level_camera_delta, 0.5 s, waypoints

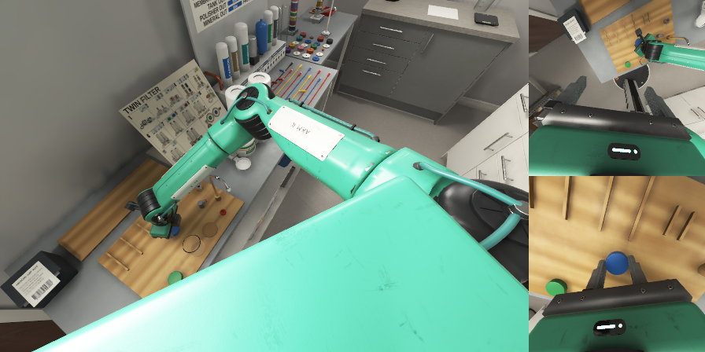R -328 702 234, -16 99 1, 3 -1 100, 41. L -418 201 116, 0 100 0, 90 0 43, 110. Base. Head -25 57. Camera 749, 0 84 55, 100 0 0

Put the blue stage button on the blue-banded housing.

R567373606500500500490 L501500500 B500500500 E500500
